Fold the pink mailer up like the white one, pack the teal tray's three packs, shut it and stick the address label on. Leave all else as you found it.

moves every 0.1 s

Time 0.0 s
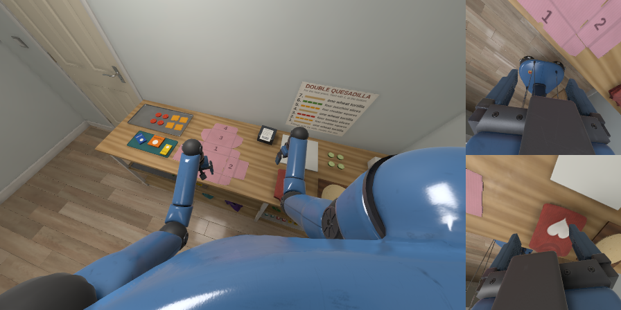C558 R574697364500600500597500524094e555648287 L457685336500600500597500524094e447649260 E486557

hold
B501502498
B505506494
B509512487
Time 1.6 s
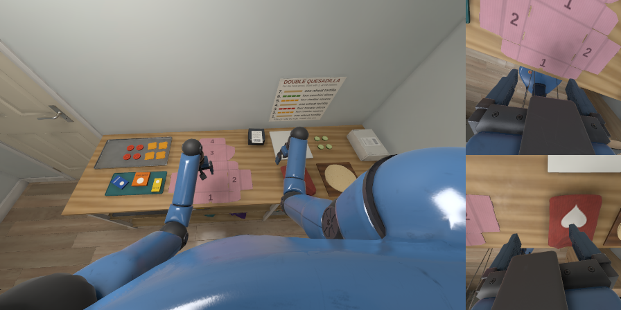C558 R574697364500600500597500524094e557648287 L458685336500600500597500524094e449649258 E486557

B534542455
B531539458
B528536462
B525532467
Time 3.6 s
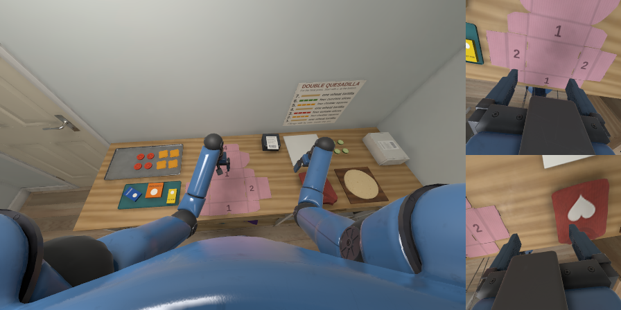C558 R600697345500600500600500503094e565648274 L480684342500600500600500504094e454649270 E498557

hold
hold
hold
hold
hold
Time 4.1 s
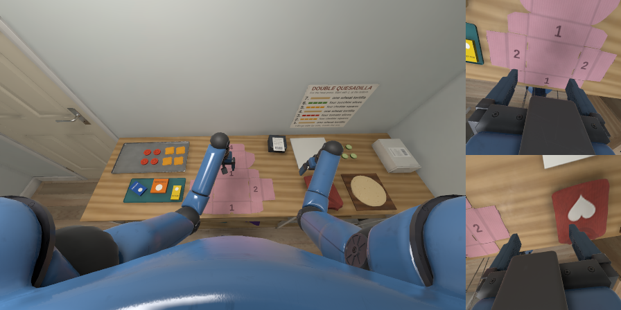C558 R604697342500600500600500500094e567648272 L484684342500600500600500500094e456649271 E500557

hold
R500501500 L500501500
R500507500e500507500 L500507500e500507500
R500515500e500516500 L500516500e500516500
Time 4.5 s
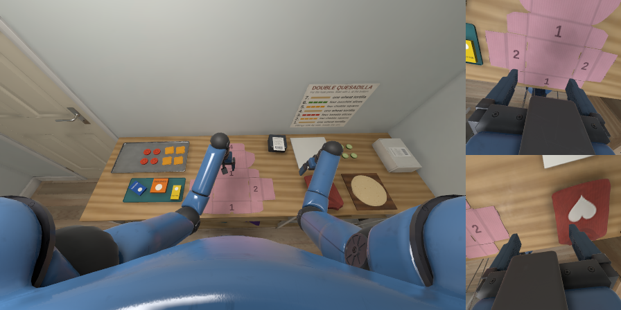C558 R604698342500600500600500500094e567647272 L484685342500600500600500500094e456648272 E500557

R500521500e500521500 L500521500e500521500
R500522500e500521500 L500521500e500521500
R500519500e500520500 L500519500e500520500
R500512500e500516500 L500512500e500516501
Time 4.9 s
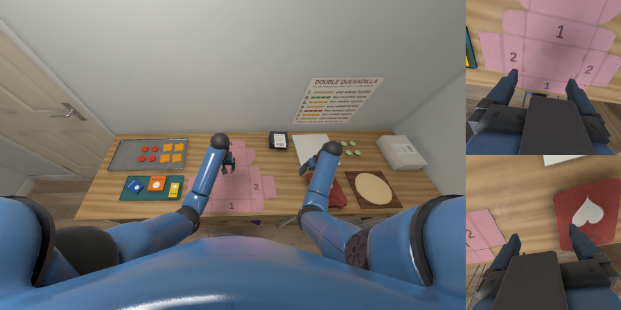C558 R604698342500600500600500500094e567647271 L484685342500600500600500500094e456648271 E500557

hold
hold
L500500499
hold
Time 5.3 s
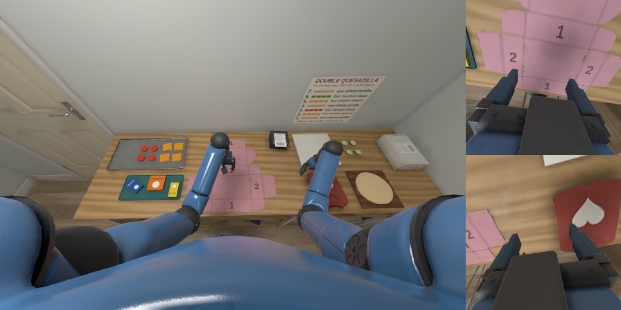C558 R604697342500600500600500500094e567648272 L485684342500600500600500500094e456649272 E500557

hold
R486502504502499500460 L492505504501500499460
R472504508503498500460 L485510509501499498460
R464505511504498500460 L480513511501499498460
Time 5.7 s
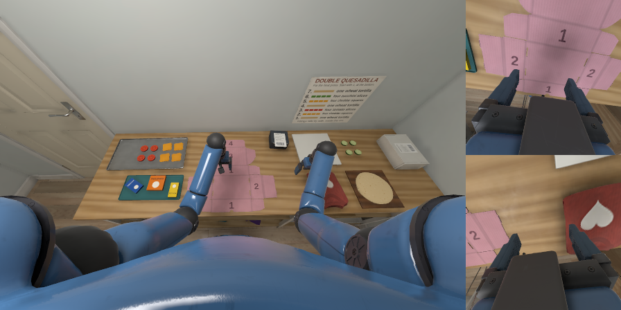C558 R596698344500600503600500502094e564649270 L480687345502600501600498501082e454649271 E500557

R460505513505498500500 L477514513502499498460
R456506514505498500500 L475516513503498498466
R454506515505498501461 L475517514503498498500
R452507515505497502500 L474518515502499498500
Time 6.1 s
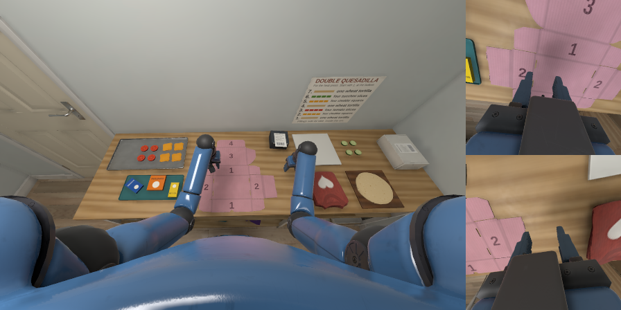C558 R577701351500599510600500505043e559651268 L469695351505600504600495503041e450650271 E500557

R450507516504497503500 L474517516502499498500
R449507516503498504500 L473517516503498498500
R450507516503498504500 L473518516
R451507516503498504500 L475520515501499499500
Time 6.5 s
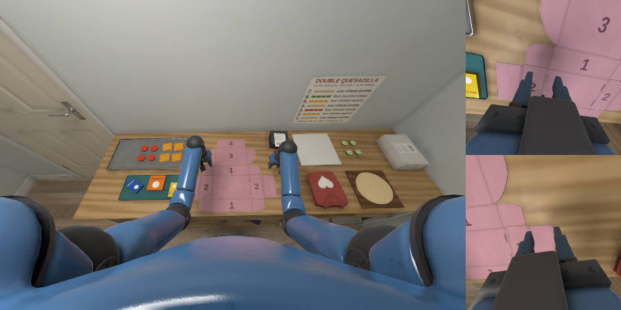C558 R554704358494599515600504509040e554651269 L458703358508599507600492505041e447649274 E500557

R453508515501499504500 L478522513
R461514512497500503500 L485524509499501499500
R470521510494501503500 L491526505497502499500
R483528506490504502500 L496525502496503499500
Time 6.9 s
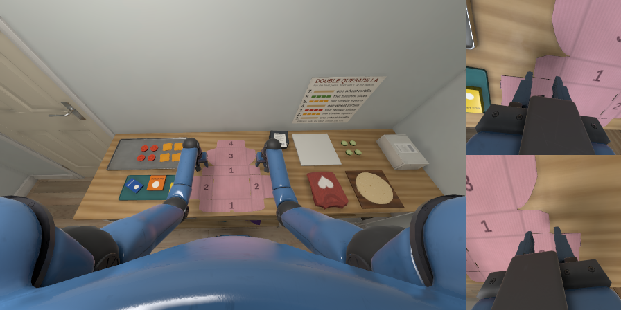C558 R539712363490599509599509507040e549648277 L452714362510599504599490503041e445646279 E500557

R495529502488506501500 L499521501496503499500
R499517500492504501500 L501512500
R500505499 L501503499499500500500
L500499498
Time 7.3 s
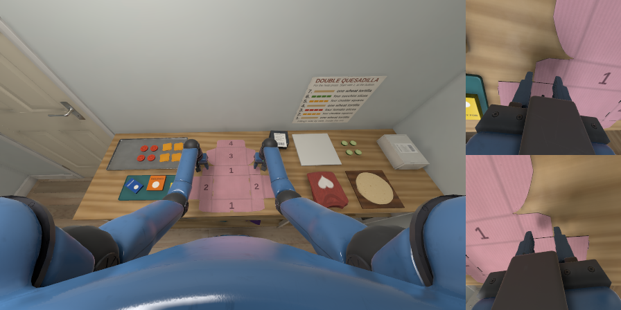C558 R538719363490599499599510501040e548644285 L452719361510599500599490502041e444645283 E500557

hold
hold
hold
R501500501
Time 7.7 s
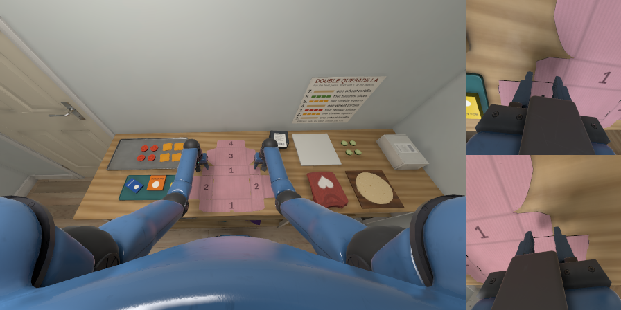C558 R538719363490599500599510501040e549644285 L451718362510599500599490502041e444645283 E500557

hold
hold
hold
R500510500 L500510499
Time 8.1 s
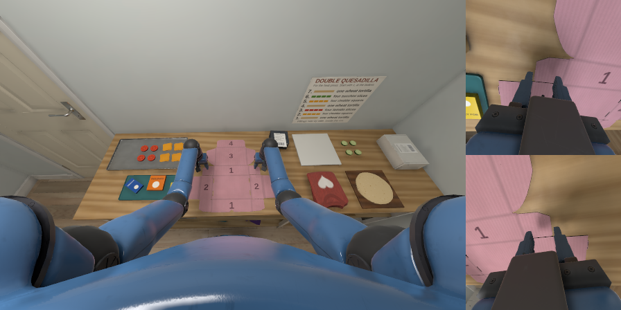C558 R538719363490599500599510501040e549644285 L451719362510599500599490502041e444645283 E500557

R499520500500499500500 L500520499
R499520500 L500521500
R499516501 L500517501
R499512500 L500511500
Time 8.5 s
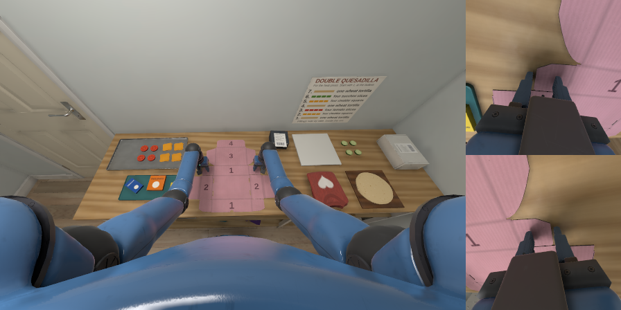C558 R538727363490599499599510502040e548642288 L451728361510599500599490502041e444643285 E500557

R499507499 L501507499
L501503499
R500502500
hold
hold
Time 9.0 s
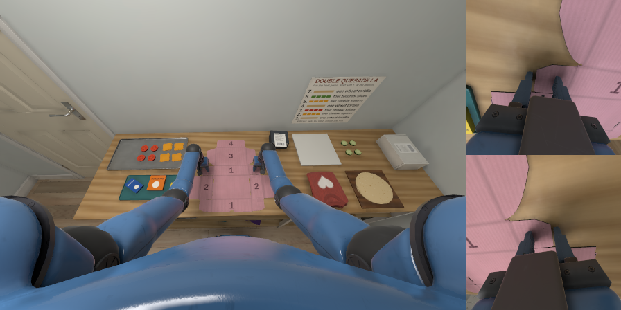C558 R538728364490599500599510502040e548641289 L452728362510600500599490502041e444643287 E500557

R497502500 L504502499
R494502500 L507502500
R493502500 L508502500
R493502500 L508502500
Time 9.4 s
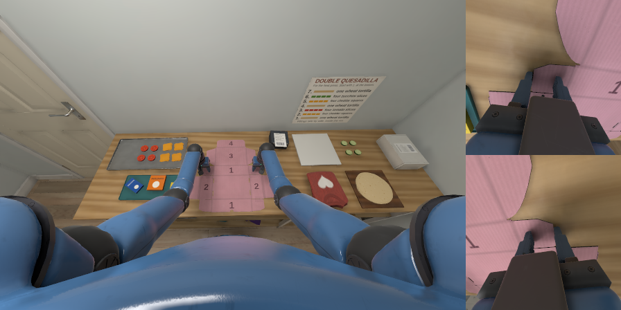C558 R536728364491600500600509502041e547641290 L453728362509600500600491502042e445643287 E500557

R494500501 L506500500
R495497501 L505497500500500498500
R494490500 L506491500
R493483499 L508483500
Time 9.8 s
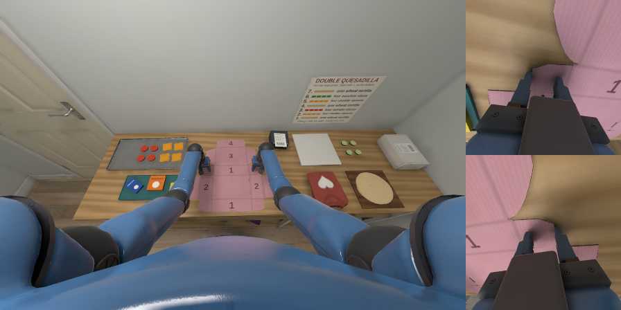C558 R536727363491600500600509502043e547642288 L453727361509600500600491502044e445643285 E500557

R490479499500500503507 L511479499500500497506
R489480499500500504500 L511480499500500496500
R497488499500500505500 L503489499500500495500
R508500500 L492500499
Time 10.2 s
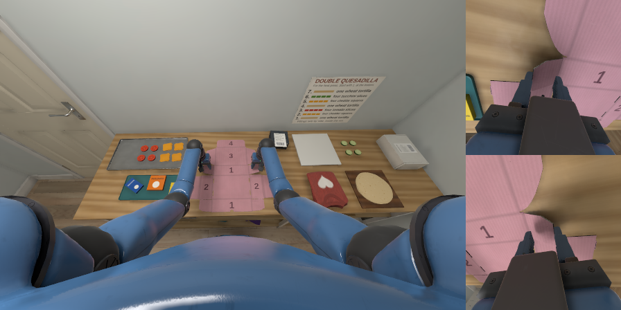C558 R534719364488599500599512502040e548643286 L455719362512599501599488502040e445644284 E500557

R514510501500500502500 L486510500500500498510
R513517501 L487517500
R507519500 L493518500
R500516500 L500516500
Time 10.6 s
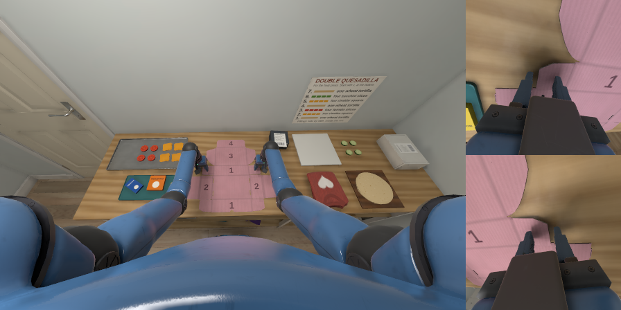C558 R539726363486599500599514502040e550642287 L451726361514599500599486502045e443644285 E500557

R492509500 L508509500500500500495
R487503499 L513503499
R490499500 L511500500
R494497500 L506498500
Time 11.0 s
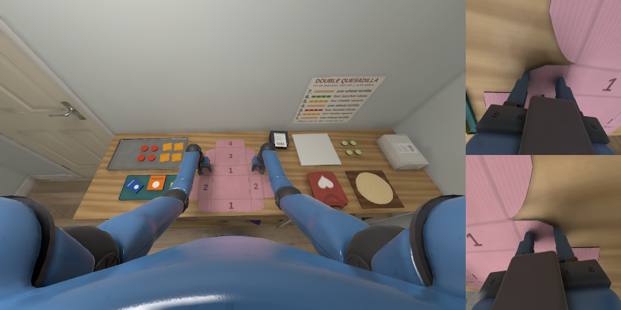C558 R536728363487599500599513502042e548642289 L454728362513599500599487502047e444643286 E500557

R495494500 L506494500
R493491499 L508491499
R491488499 L510488500
R488487499500500502507 L512487500
